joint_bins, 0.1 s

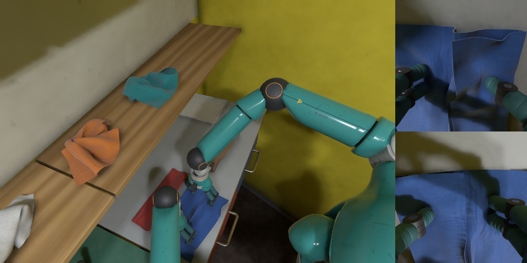R joints 105 35 -115 81 110 -53 -121, 506 -92 837, 1 1 -100, -100 3 -1, 60, tips 0 -40 145, 12 38 146, -12 37 146. L joints 71 27 -57 75 -114 93 54, 511 66 837, -1 0 -100, 100 -3 -1, 63, tips 0 36 145, 12 -44 147, -12 -44 147. Torso joints 482. Base. Camera 236 279 1659, 40 -58 -71, -86 -50 -7

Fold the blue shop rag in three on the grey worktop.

128 128 128 128 128 128 128 139 128 128 128 128 128 128 128 128 128 128 128 128 127 128 128 128 101 128 127 128 128 130 128 128 130 128 128 128 128 128
